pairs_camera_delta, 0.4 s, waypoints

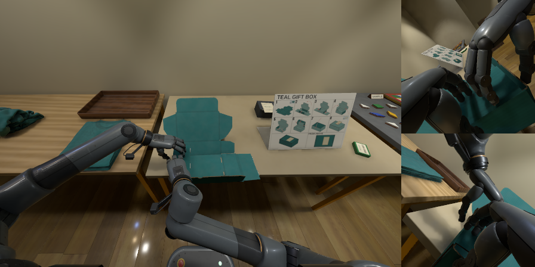R -107 162 559, -12 39 91, -28 -89 35, 55, tips 17 11 124, 27 82 124, 6 83 125, -16 83 121. L -116 101 611, 30 65 70, -95 29 14, 58, tips 17 -9 124, 27 -84 125, 6 -83 125, -16 -84 121. Base. Head 0 45. Camera 1379, 0 -71 -71

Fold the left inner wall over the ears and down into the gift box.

R: position x=+0 y=+0 z=+0 rotation rx=-0.8 ry=+0.0 rz=-0.1 grip=+1 thumb thumb_x=+0 thumb_y=-1 thumb_z=+0 index index_x=+0 index_y=+1 index_z=+0 middle middle_x=+0 middle_y=+0 middle_z=+0 ring ring_x=+0 ring_y=+1 ring_z=+0 | L: position x=-69 y=-26 z=-14 rotation rx=+0.5 ry=-3.8 rz=-4.7 grip=-1 thumb thumb_x=+0 thumb_y=+0 thumb_z=+0 index index_x=+0 index_y=+0 index_z=+0 middle middle_x=+0 middle_y=+1 middle_z=-1 ring ring_x=+0 ring_y=+0 ring_z=+0 | base forward=+0 left=+0 turn_left=+0.0
